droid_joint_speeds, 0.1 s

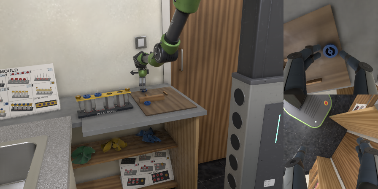R joints -37 -43 129 -4 -108 -2, 179 -160 904, 26 16 -95, 72 62 30, 126, tips 0 -75 146, 12 74 147, -12 74 147. L joints 14 31 52 26 -51 138, 694 332 896, 0 0 -100, 95 -31 0, 48, tips 0 32 145, 12 -33 147, -12 -33 146. Torso joints 757. Base. Camera -814 583 1384, 93 -14 -33, -17 -98 -6

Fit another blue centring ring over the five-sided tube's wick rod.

[0.00, 0.00, 0.00, 0.00, 0.00, 0.00, 0.00, 0.000, 0.000, 0.000, 0.000, 0.000, 0.000, 0.000, 0.000, 0.000, 0.00, 0.00, 0.00, 0.00, 0.00, 0.00, 0.63, 0.000, 0.000, 0.000, 0.000, 0.000, 0.000, 0.000, 0.000, 0.000, 0.000, 0.000, 0.000, 0.00]
